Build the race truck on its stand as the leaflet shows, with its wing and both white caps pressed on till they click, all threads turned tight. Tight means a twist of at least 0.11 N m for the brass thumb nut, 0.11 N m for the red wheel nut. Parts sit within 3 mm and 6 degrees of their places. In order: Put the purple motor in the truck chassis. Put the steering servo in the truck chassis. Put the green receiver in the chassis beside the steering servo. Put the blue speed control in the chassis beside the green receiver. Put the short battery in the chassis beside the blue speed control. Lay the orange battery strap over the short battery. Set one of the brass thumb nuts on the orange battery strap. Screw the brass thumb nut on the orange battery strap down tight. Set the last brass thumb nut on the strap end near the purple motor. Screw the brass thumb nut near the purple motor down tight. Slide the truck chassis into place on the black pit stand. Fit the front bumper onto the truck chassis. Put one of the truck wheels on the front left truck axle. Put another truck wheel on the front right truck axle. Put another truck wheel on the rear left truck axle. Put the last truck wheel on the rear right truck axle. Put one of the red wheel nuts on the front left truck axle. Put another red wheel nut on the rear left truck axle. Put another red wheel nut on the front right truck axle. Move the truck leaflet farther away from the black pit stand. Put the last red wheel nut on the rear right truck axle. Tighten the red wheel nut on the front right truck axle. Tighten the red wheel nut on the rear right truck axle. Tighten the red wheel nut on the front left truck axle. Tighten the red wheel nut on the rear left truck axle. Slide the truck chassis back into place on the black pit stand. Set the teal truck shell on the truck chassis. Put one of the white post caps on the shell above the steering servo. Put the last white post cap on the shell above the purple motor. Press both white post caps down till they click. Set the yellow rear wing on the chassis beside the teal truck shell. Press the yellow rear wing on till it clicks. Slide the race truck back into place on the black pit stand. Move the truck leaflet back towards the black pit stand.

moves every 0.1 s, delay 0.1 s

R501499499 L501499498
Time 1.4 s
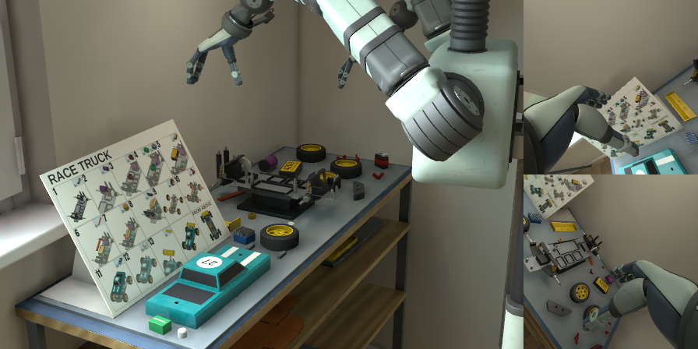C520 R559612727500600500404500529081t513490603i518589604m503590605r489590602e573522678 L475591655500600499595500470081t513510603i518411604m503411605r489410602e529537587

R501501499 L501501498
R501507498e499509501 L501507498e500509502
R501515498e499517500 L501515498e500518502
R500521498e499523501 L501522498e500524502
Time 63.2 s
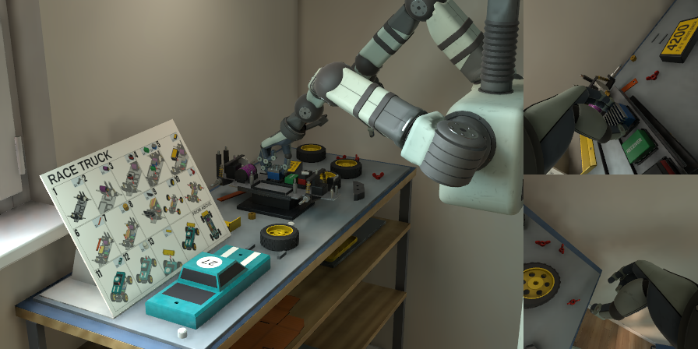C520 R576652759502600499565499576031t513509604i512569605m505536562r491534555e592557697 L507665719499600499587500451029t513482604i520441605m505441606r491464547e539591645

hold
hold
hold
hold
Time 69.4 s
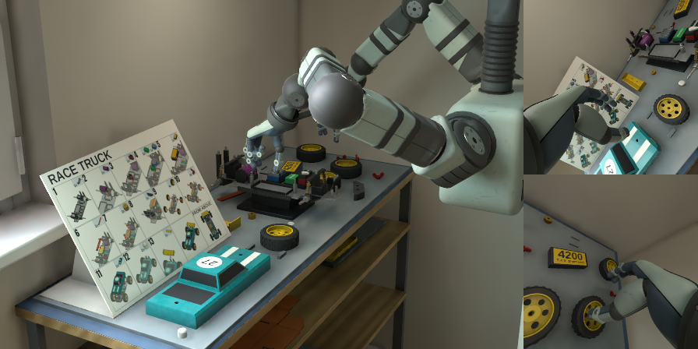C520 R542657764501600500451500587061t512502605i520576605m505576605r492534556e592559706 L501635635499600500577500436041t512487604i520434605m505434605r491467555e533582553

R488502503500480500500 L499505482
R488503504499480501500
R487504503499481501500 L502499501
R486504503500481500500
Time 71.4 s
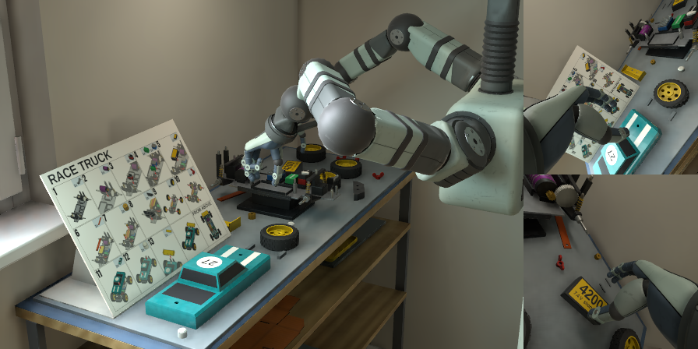C520 R516667767500600500404500527061t512502605i520576605m505576605r492534556e587579726 L500636629500600499577500436041t512487604i520434605m505434605r491467555e534585549

hold
hold
R502511501499499500500
R502523501
R503527501
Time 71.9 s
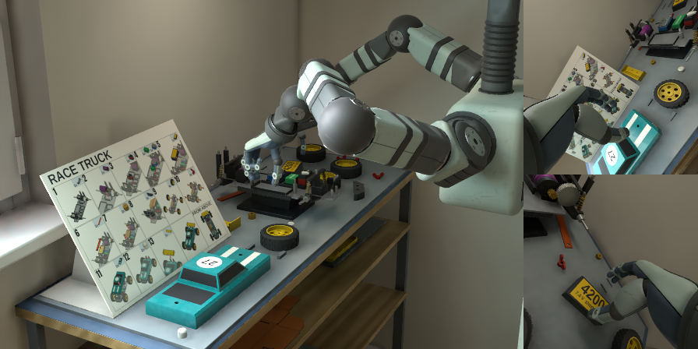C520 R516670767500600499403500526061t512502605i520576605m505576605r492534556e587580727 L500636629500600499577500436041t512487604i520434605m505434605r491467555e534585549

R502522501
R501518500
R501515500
R501509500
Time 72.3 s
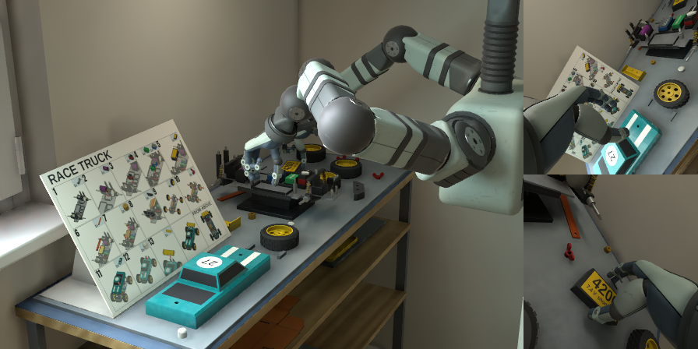C520 R516680767500600499403500526061t512502605i520576605m505576605r492534556e585588729 L500636629500600499577500436041t512487604i520434605m505434605r491467555e534585549

R502503500
hold
hold
hold
hold
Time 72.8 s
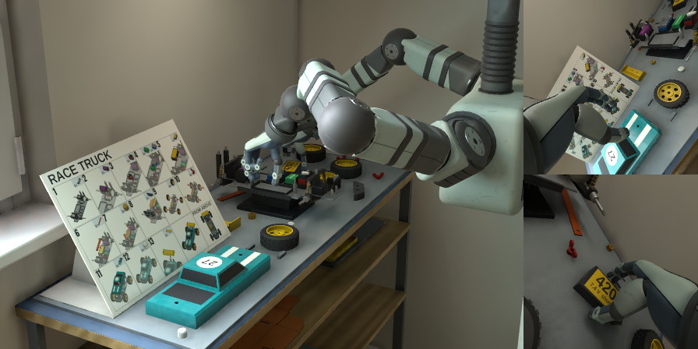C520 R517681767500600499403500526061t512502605i520576605m505576605r492534556e585589729 L500636629500600499577500436041t512487604i520434605m505434605r491467555e534585549

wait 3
Rt500503500i500496500m500497500
Rt500504500i500495500m500495500
Rt500504500i500495500m500495500
Rt500504500i500495500m500495500
Rt500504500i500495500m500495500
Rt500504500i500495500m500495500
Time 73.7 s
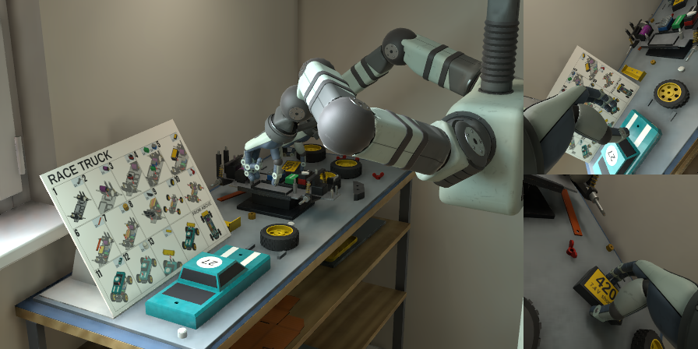C520 R517681767500600499403500526050t513507605i520569605m505569605r492534556e585589729 L500636629500600499577500436041t512487604i520434605m505434605r491467555e534585549

Rt500504500i500495500m500495500
Rt500504500i500495500m500501500
R502498499t501511499m500496499r500500499
Rt502523496i499491498m500490497r500500497
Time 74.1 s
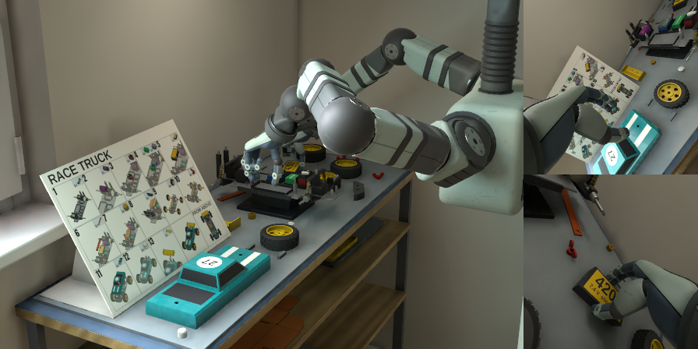C520 R517681767500600499403500526044t512510605i520566606m505567605r492534556e585589729 L500636629500600499577500436041t512487604i520434605m505434605r491467555e534585549

R501499500t503532492i498485497m500485496
Rt502530492r500500498
R501497500t502532491i499482496m499483495r500500498
R501494500r500500498
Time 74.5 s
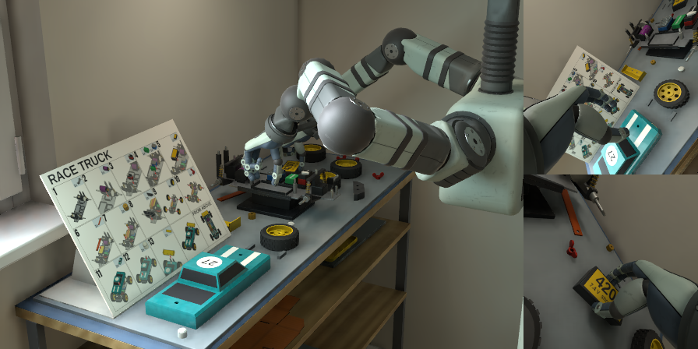C520 R517681767500600499403500526041t513512604i520566605m505566605r492534552e585588729 L500636629500600499577500436041t512487604i520434605m505434605r491467555e534585549

R501487500r500500498
R501479499
R502473499i498483497r500500498
R501471499
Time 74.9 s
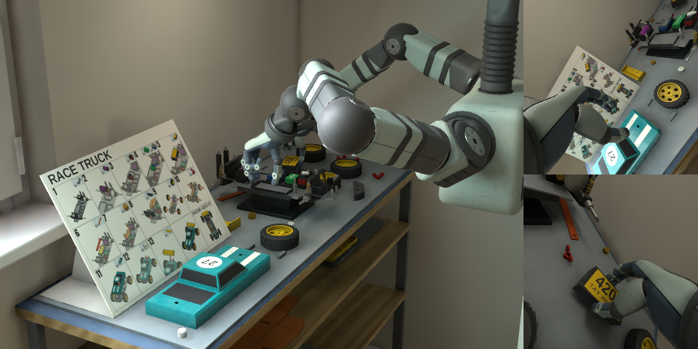C520 R517673767500600499403500526041t512512605i520565605m505565605r492534550e586583728 L500636629500600499577500436041t512487604i520434605m505434605r491467555e534585549

R501478500
R501488500r500501498
hold
hold
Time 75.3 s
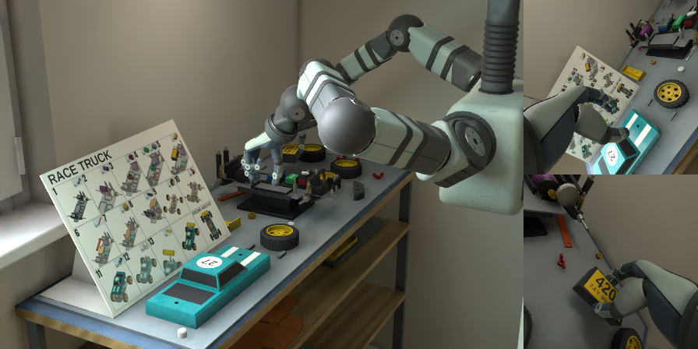C520 R517668767500600499403500526041t512512605i520565605m505565605r492535548e588580727 L500636629500600499577500436041t512487604i520434605m505434605r491467555e534585549

hold
R500488491500496500500r500501499
R498476482500492500500
R496463473500488500500
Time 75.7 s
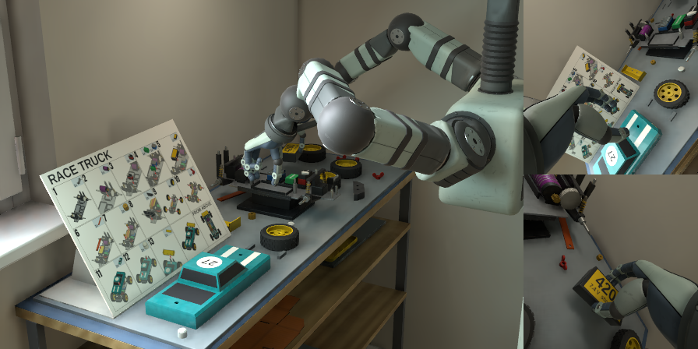C520 R516664764500600499402500521041t512512605i520565605m505565605r492536547e588577725 L500636629500600499577500436041t512487604i520434605m505434605r491467555e534585549

R496461467500485500500
R495465465500481501500
R495474466500480501500
R495483468500480500500
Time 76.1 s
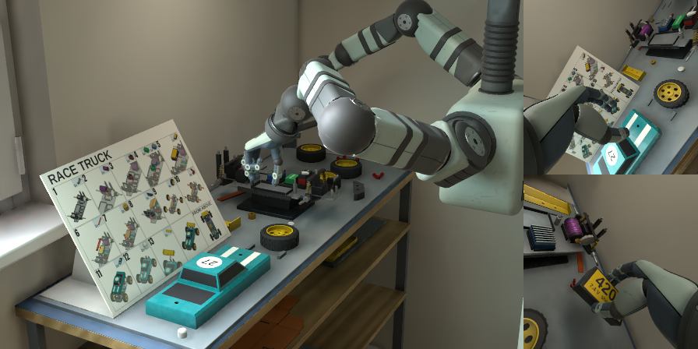C520 R514650750499600499400499496041t512512605i520565605m505565605r492536547e591569721 L500636629500600499577500436041t512487604i520434605m505434605r491467555e534585549

R495488470500480500500
R496493471500480500500
R496495472500480500500
R497497472500480500500
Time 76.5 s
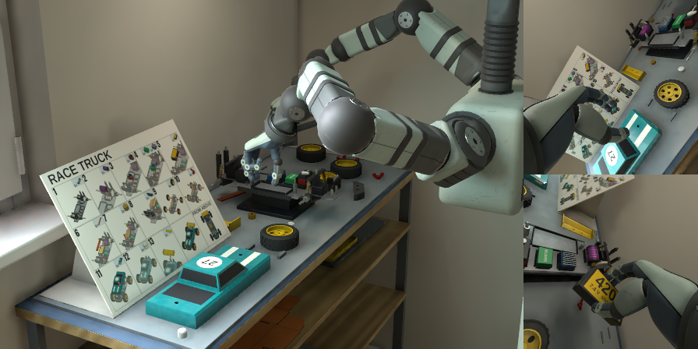C520 R512647738500600499405500468041t512512605i520565605m505565605r492536547e590569719 L500636629500600499577500436041t512487604i520434605m505434605r491467555e534585549

R497497473500480501500
R497498474500480501500
R497500474500480501500
R496501474500480500500
